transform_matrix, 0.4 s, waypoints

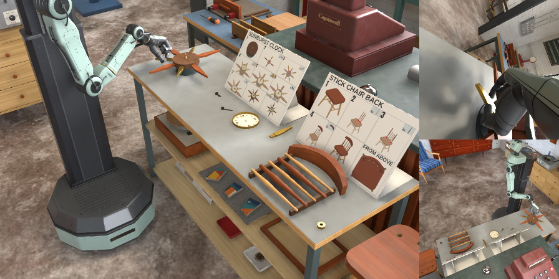R -56 523 55, 35 38 -85, -72 70 1, 7, tips 22 37 129, 24 73 131, 8 54 75, -13 51 67. Base. Camera 1906 -342 1105, -70 39 -60, 52 85 -5
matrix: -0.599 -0.718 0.354 -0.056 -0.609 0.696 0.379 0.523 -0.519 0.012 -0.855 0.055; gripper: 0.007; thumb: 0.022 0.037 0.129; index: 0.024 0.073 0.131; middle: 0.008 0.054 0.075; ring: -0.013 0.051 0.067
base: 0.000 0.000 0.000

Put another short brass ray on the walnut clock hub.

matrix: -0.600 -0.717 0.355 -0.052 -0.608 0.697 0.380 0.527 -0.520 0.012 -0.854 0.055; gripper: 0.000; thumb: 0.023 0.044 0.126; index: 0.025 0.065 0.127; middle: 0.008 0.053 0.076
base: 0.000 0.000 0.001
